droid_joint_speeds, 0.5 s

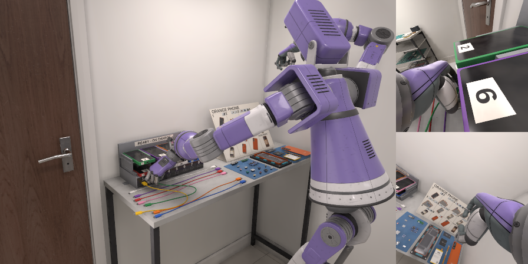R joints 17 126 27 114 112 -67 39, 399 -274 1332, 0 0 -100, 100 0 0, 11, tips 17 28 106, 17 66 108, 6 43 74, -10 40 66. L joints 63 42 -64 72 22 -85 138, 556 400 865, 36 4 -93, 14 -99 1, 4, tips 15 -34 106, 18 -60 109, 6 -45 63, -10 -43 56. Torso joints 504. Base. Camera -479 1000 1428, 74 -61 -27, -63 -77 1

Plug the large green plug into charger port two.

[0.00, 0.00, 0.00, 0.00, 0.00, 0.00, 0.00, 0.88, 0.000, 0.000, 0.000, 0.000, 0.000, 0.000, 0.000, 0.000, 0.000, 0.000, 0.000, 0.000, -0.02, 0.02, 0.00, 0.04, 0.00, -0.01, 0.02, 1.00, 0.003, 0.000, -0.001, 0.000, 0.000, 0.000, 0.000, 0.000, 0.000, 0.000, 0.000, 0.000, 0.000, 0.000, 0.000, 0.000]
